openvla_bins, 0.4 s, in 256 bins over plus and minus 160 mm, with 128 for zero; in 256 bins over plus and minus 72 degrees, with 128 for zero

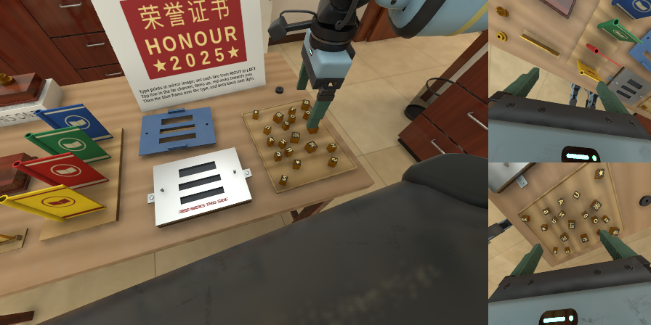R 136 -131 406, 0 52 85, -2 -85 52, 110. L -437 12 215, 0 53 85, 85 -45 28, 110. Base. Head -20 58. Camera 422, 0 -53 -85

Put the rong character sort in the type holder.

115 119 170 128 148 160 113 128 128 128 128 128 128 255 128 128 128 128 128
